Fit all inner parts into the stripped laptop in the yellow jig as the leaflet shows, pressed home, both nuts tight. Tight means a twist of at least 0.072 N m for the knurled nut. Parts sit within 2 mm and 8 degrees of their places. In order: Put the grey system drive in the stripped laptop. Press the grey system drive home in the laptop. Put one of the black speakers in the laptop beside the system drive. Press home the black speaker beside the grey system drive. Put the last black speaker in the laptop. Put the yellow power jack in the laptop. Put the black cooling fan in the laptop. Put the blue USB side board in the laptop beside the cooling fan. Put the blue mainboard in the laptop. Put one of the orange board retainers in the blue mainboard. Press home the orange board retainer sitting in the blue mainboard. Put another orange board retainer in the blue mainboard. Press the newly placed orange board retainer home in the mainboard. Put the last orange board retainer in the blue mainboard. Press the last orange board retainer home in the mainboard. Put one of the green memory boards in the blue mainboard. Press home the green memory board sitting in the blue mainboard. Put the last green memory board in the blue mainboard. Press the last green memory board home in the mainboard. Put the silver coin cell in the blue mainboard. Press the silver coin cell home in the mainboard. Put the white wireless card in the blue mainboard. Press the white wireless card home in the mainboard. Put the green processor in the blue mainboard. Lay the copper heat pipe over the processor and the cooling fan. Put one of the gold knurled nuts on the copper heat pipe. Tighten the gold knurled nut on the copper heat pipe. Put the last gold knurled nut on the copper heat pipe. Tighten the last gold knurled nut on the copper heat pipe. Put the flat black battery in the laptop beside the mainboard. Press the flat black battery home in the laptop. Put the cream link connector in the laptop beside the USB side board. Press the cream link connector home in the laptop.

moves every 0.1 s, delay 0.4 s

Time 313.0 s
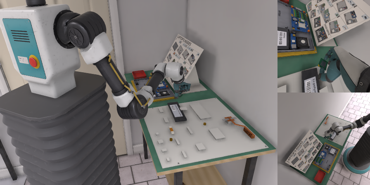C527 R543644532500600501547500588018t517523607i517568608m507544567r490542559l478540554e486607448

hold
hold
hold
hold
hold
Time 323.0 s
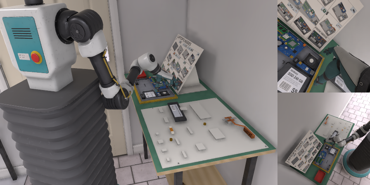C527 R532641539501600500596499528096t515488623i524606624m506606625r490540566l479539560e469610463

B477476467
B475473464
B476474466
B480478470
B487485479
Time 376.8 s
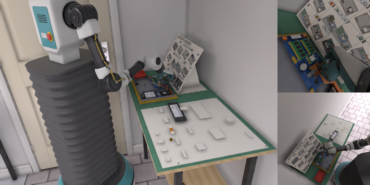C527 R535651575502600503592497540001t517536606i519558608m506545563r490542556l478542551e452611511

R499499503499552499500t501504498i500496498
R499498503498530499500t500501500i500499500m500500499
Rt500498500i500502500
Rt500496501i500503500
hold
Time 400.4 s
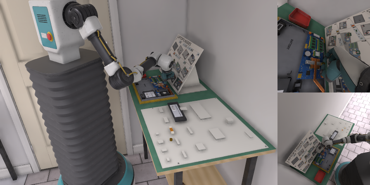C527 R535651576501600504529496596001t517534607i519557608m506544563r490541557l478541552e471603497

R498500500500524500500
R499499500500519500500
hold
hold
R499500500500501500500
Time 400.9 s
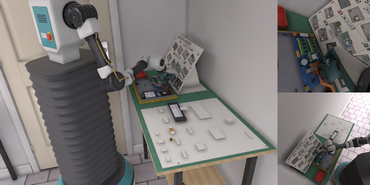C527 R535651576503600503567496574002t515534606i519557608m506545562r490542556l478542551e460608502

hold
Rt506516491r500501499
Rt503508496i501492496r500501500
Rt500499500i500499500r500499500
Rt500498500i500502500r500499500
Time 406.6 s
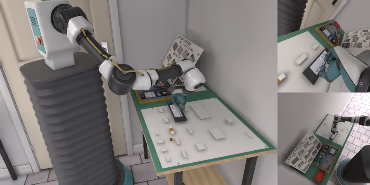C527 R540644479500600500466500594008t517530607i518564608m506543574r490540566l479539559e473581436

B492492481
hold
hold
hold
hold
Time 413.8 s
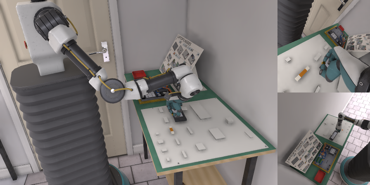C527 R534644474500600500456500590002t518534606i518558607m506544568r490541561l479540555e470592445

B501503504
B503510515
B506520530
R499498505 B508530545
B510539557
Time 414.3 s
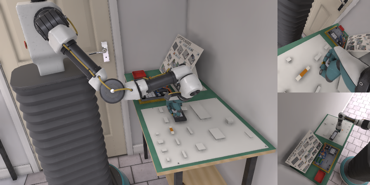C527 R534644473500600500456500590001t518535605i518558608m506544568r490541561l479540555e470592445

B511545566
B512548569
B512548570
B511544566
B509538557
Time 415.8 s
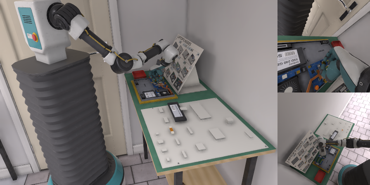C527 R521644573500600500423500563001t518535605i518558608m506543568r490541561l479540555e474591521

hold
hold
hold
hold
hold
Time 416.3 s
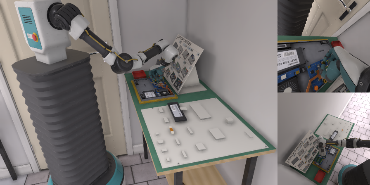C527 R520644574500600500423500563001t517534606i519558608m506543568r490541561l479540555e473592521

hold
R499504500501500501500
R500510499503500503500
R500511499503500503500
R500509499502500502500
R500504500502500501500
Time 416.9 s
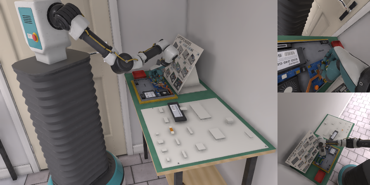C527 R520644574500600500423500563001t517534606i519558608m506543568r490541561l479540555e474591522

R499500500
R498498500500500500500
hold
hold
R499499499
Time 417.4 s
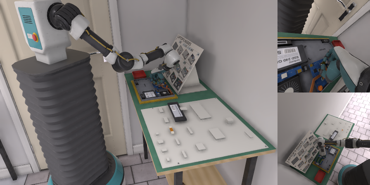C527 R521649574495600505423493563001t517534606i519558608m506543568r490541561l479540555e475590524

hold
R499498500
hold
hold
hold
R499499500
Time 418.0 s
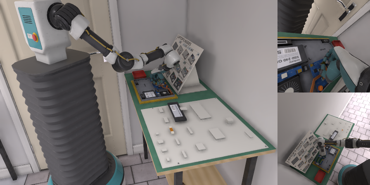C527 R521650574495600504423493563001t517534606i519558608m506543568r490541561l479540555e475590524

R499500499
R499500499501500499500
hold
R499499499
hold
R500499500
R500499501
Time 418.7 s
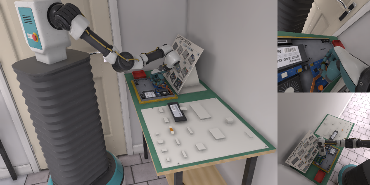C527 R521650574496600505423494563001t517534606i519558608m506543568r490541561l479540555e475591523

hold
R498499501
hold
R497499500
hold
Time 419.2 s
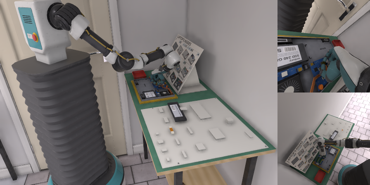C527 R521651574496600505423493563001t517534606i519558608m506543568r490541561l479540555e475590524

R498498499
hold
R499498499
hold
hold
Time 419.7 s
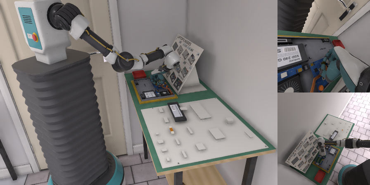C527 R521651574496600505423494563001t517534606i519558608m506543568r490541561l479540555e474591524

hold
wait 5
R500499499500523500500t501504498i500495497
R500500499499545500500t502506497i501494496m500501498r499501498l500501498
R498499497500552500500m500500497r499500497
R498497498501550499500m500500497r500501497l500501498
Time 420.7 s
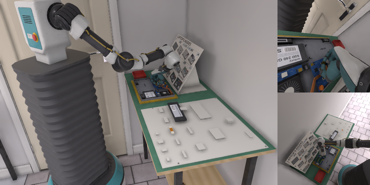C527 R521651574496600505423494563001t517534606i519558608m506543568r490541561l479540555e475591524

R498498499501548500500i501493497m500500497r500501497l500501498
R498498500501546500500t501504498m500501498
R497497500501545499500
R497497500501544499500
R498498500501544499500
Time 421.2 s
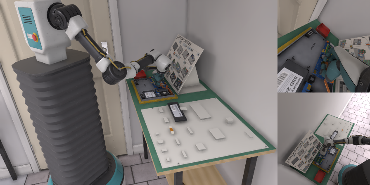C527 R522651573501600505497495600000t518536605i519558608m506544565r490542558l478542552e463596497

R498498500500545499500
R497498500500546500500
R498498501500548500500
R498498501499551499500i501493496m500500499r500501499l500500499
R497498501499554499500
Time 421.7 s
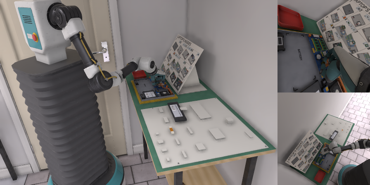C527 R521651573505600504570494571001t518535605i518558609m506545563r490542556l478542551e444606499

R497498501499555500500
R498498502499556500500
R498498502499556499500
R498497502499545499500
R499497502499524499500
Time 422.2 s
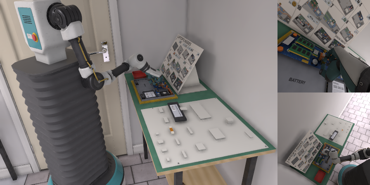C527 R521651572505600498599495485001t518535606i518558608m506545563r490543556l478542551e433611524

R499497501t501503499i501497498
R499497501500501500500t500501500i500499500
Rt500498500i500502500
R499498501t500496500i499504500
hold
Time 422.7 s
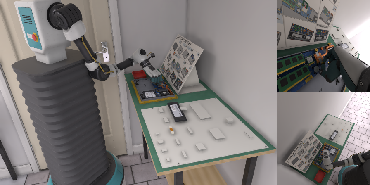C527 R520651572504600494571493430001t518535606i518557608m506545562r490543556l478542551e438607541

Rt500498500i499504500m500500501r500499501l500500501
Rm500499506r500498504l501498504
Ri500501499m500500507l501497504
Rm500500506r500498506l500499503
Rm500500506r500500504l501498503
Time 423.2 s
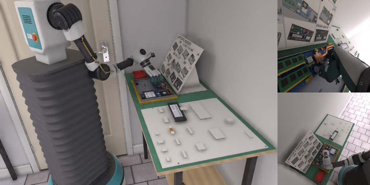C527 R520651573504600494571493430007t517531606i518562609m506545563r490543556l478542551e439607541

Rm500500502r500500504l501498503
Rt500500501m500500502r500500503l501499503
Rm500500502
Rr500500502
Rl500500501
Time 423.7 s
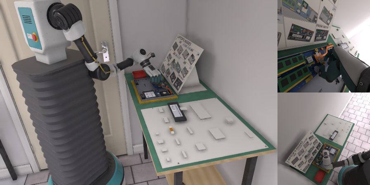C527 R520651573504600494571493430008t517531606i518563608m506544572r490541563l479538556e439607541

Rm500500501r500500501l500500501
hold
Rl500501501
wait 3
R500499501502477501500
R500500501503453502500
R499499499502443501500
R500497499501442500500
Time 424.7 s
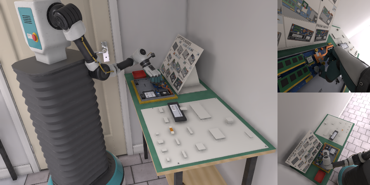C527 R520651573504600494571493430008t517531607i518563608m506544574r490541566l479539560e439607541

R500497500501442500500
R500498501501444500500
R500498502501448499500
R500498502501451499500
R500497501501453500500
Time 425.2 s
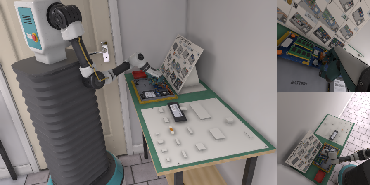C527 R521651573503600500598497519008t517531607i518563608m506544574r490541566l479539560e435611515

R500498501501454500500
R500498501501454500500
R500498501500453501500
R500497502500453501500
R500497502501453500500
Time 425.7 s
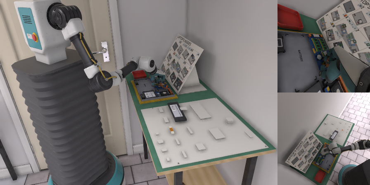C527 R521651573502600503546497589008t517531607i518563608m506544574r490541566l479539560e451602496

R499497502501451500500
R499497502500448500500t500503500
R498497502500447501500t500504499i500497499m500500499r500500499l500500499
R498497502500451501500t500504500i500497500m500500501r500499500l501500500
R497497501500468501500t500502499i500497499m500500499r500500499l500500499
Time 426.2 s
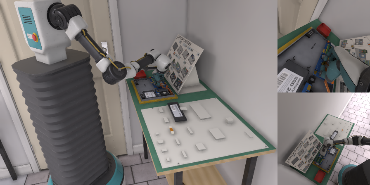C527 R521652574499600503462497593008t517531607i518563608m506544574r490541566l479539560e468595507

R497497500499491500500t501505497i501494497m500500497r500500497l500500497
R498498499499519500500t501508495i502493496l500500497
R499498498499541500500i501494497m500500497r500500497
R498498498500551500500t501508496i501494498m500500497r500500497l501501498
R498498498500553500500m500500497l501501498
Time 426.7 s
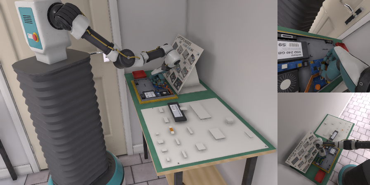C527 R521651575497600502414496550002t518534606i518559607m507544573r490540565l479539558e475589531

R498498499501551500500m500500497r500500497l501501498
R497499500501549500500t502508496i501493497m500500497r500500497l500500498
R497499500501547500500
R497499501500547500500t502509496i501492497m500500497r500501498l500500498
R497499501500547500500
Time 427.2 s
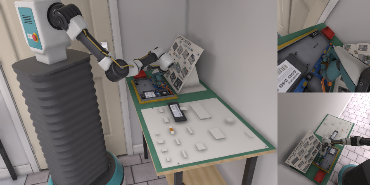C527 R522651574499600503481497598000t517536606i519558607m507544568r490540560l479540554e465596502

R497499501501547500500
R497499502500547499500t502508496i501493496m500501498r499501499l500501499
R497499502500548499500t502507497i501494497
R497499502500551500500t503506497i501495497
R497500502500554500500t503505498i501496498r500501499l500501499
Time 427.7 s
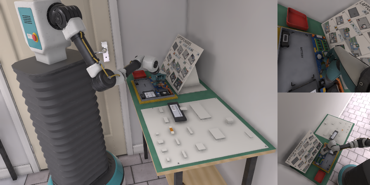C527 R521651573501600503561497579000t516535606i518558607m507544564r490541557l479540552e448604498

R498500503499557500500
R498499503499558500500r500501499
R498499504499558500500t502506497i501495497
R499499504499555499500t502504498i501496498
R499499503499535499500t500501499i500498499
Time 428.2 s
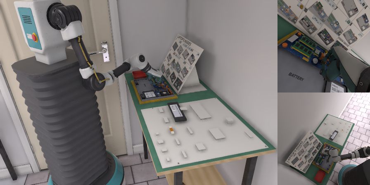C527 R521651572502600501600498496001t517536606i519558607m507545562r490542556l478542551e434611521

R500498503499514499500t500499500i500501500
Rt500496500i500503500
hold
hold
R499498500500496500500t500499501m500499504r500499502l500499501
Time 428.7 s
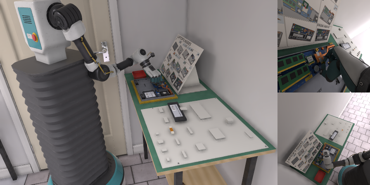C527 R520651573503600498572497431001t517536606i518559607m507545562r490543556l478542551e439608540

R499499500500477500500i499501500m500499506r500498506l501498505
R500499499500456500500r500499504l500498504
R499499498500444500500m500500506r500498504l501498506
R500497498501442500500t501499500m500500506r500499505
R500498499501443500500l501499504
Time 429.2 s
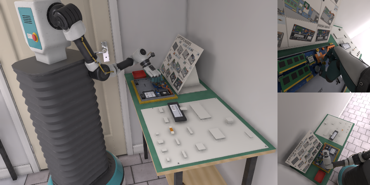C527 R520651574503600498580497441006t517532606i518562607m507544566r490542558l478541552e437609537

R500498501501444499500r500501503
R500498502501448499500r500500502
R500497501501452500500r500500501
R500497501501453500500
R500498501501454500500
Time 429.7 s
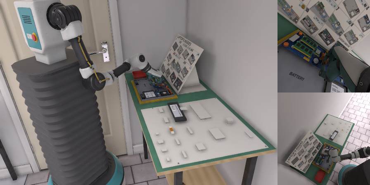C527 R521652573503600501592497539007t518531606i518563607m507543573r490540565l479539559e437610510

R500498502500453500500
R500498501500454500500
R500498501501454501500
R500498501501452501500
R500497502500450500500
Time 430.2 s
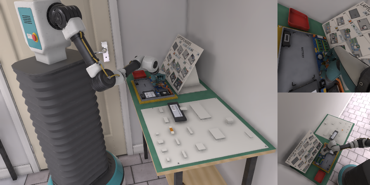C527 R521651573501600503530497595007t518531606i518563607m507543573r490540566l479539559e455600496

R499497502500448500500t500505500i501495500
R498497502500447501500
R498497502500450501500t500501500i500499500
R497497501500468501500t500502498i500498498m500500499r500500499
R497497500499491501500t501505497i501495497m500500497r500500497l500500498
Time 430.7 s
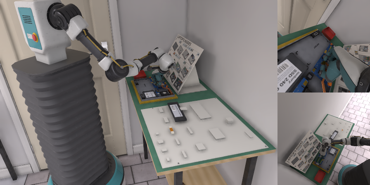C527 R521652574499600503445497583006t518532606i518562607m507543573r490540566l479539559e471594514

R498498498499519500500t500509495i501493496l501500497
R499498498499541500500t501508496m500500497r500500497
R498498498500551500500t501508496i501493497m500500497r500500497l501501497
R498498498500553500500m500500497r500500497
R497498499501551500500m500500497r500500497l500500498
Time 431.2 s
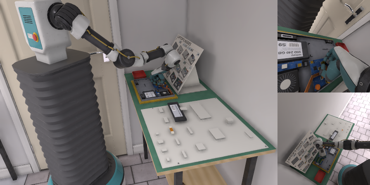C527 R521651575497600502419497559000t518535605i519558606m507544571r490540563l479539558e475590527

R497498500501549500500t502508496m500500497r500500497l500500498
R497498500501547500500
R497498501501546500500m500500497r500501498l500501498
R497498501500547500500
R497498501500547500500
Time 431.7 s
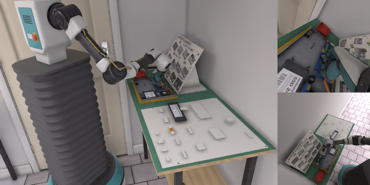C527 R522651573500600503499497600000t517536606i518558607m507544567r490540559l479539554e462597499

R497498502500547499500i501494497m500501499r499501499l500501499
R497498502500548499500t502507497
R497499503500551499500m500501499
R498499503499554500500r500501499l500501499
R498499503499556500500t502506497i501495497
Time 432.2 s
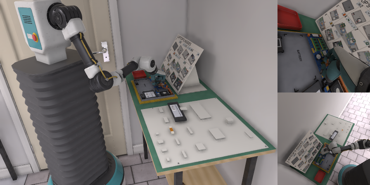C527 R521651573502600502574497567000t517536606i518558607m507544564r490541557l479540552e444606501

R498499503499558500500r500502499
R499499503499558500500
R499498503499554499500t502504498i501496498r500501500
R500498503499534499500t501502500i500499500r500499500
R500498503499513500500t500499500i500501500
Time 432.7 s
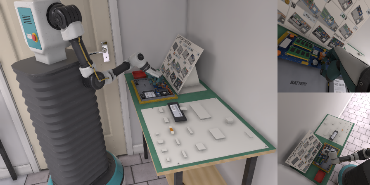C527 R520651572502600500597498475001t517536606i518559607m507545563r490542556l478542551e434611527

R500498502500503500500t500497500i500503500
hold
hold
Rt500498500m500499503r500499502l500499501
Rt501498500m500499506r500499504l501498505
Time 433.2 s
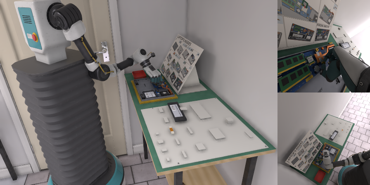C527 R520651573502600498572497430003t516535606i518560607m507545563r490542556l478542551e439608540

Rl500499504
Rt501499501m500500506r500499506l501498504
R499498500m499500506l501499504
R499498500500496500500i499501501r500500504l501499504
R499499500500477500500r500500502
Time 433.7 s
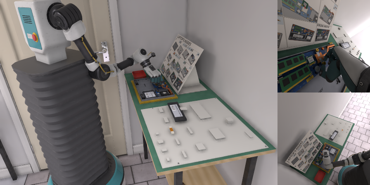C527 R520651573502600498572497430006t517532606i518562607m507544568r490541559l478540554e439607540

R500499499500456500500m500500501r500500502l500500502
R499498498500444500500r500500502
R500497498500442499500
R500498500501443499500
R500498501501445499500
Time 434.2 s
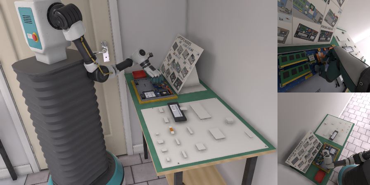C527 R521652573502600499590497457007t518531607i518563608m506543574r490540565l479539559e435610532

R500498501501448500500
R500498501501451500500
R500498502501453500500
R499499501501455500500
R500498501501456500500
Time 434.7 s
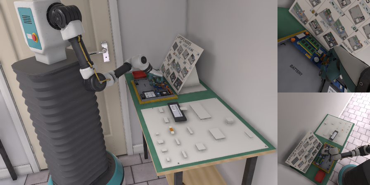C527 R521651573503600501584497554007t518531607i518563608m506543574r490540566l479539560e440609505

R500498501500454500500
R500497502500454501500
R500497502500453501500
R499498502500450501500
R499498502500448501500t500503500i500497500
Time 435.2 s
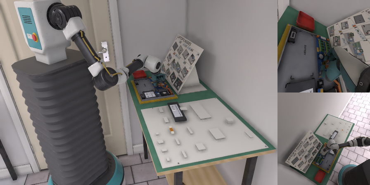C527 R521652573501600503516497599007t518531607i518563608m506543574r490540566l479539560e459598496

R499497502501447501500t500503498i500497498r500500499l500500499
R498497501500450501500t500504500i501495500r500499500l501500500
R497497501500466501500t500502498i500497498r500500499l500500499
R497497500499488500500t501505498i501494497m500500497r500500497l500500498
R498498498499517500500t501507496i502493495l501500497
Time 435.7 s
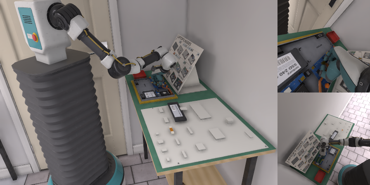C527 R521652574498600503431497573004t518533606i518561608m506543574r490540566l479539560e473592520

R499498498499539500500i501494497m500500497r500500497
R498498498500551500500t501507497i501493497m500500497r500500497l501501497
R498498498500553500500t501508497m500500497
R497498499501551501500m500500497r500500497l500500498
R497498500501550500500i502492496m500500497r500500497l500500498
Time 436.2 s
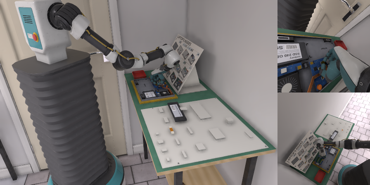C527 R521651574498600502430497571000t517536605i519558607m506543571r490540563l479539557e473592521

R497499500501547500500
R497499501501547500500i501492496m500500497r500501498l500501498
R497499501500547500500i500493497m500500497l500501498
R497499501500547500500t503507497r499501498
R497499502500547499500t502506497i501494497m500501498r499501499l500501499
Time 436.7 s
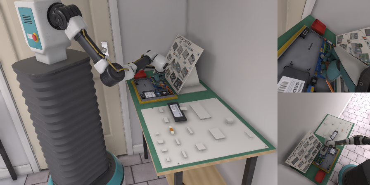C527 R522651573500600503513497599000t517536606i519558607m506543566r490540559l479540553e460598496

R497499502500548499500
R498499502500551500500t502505498i501495498m500501499r500502499
R498499502500555500500i501496498
R498499503500557500500t502504498
R498499503499557500500
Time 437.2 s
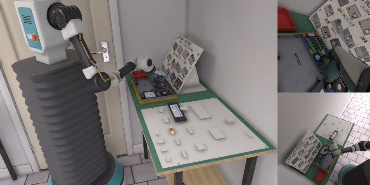C527 R521651573503600502588497548000t516536606i518558608m506544563r490542557l478541551e441608504

R499499503499558500500
R499499504499557499500t501503499i500497499
R500499503499537499500t501501500i500499500
R500498503499515500500t500499500i500501500
Rt500497501i500503500
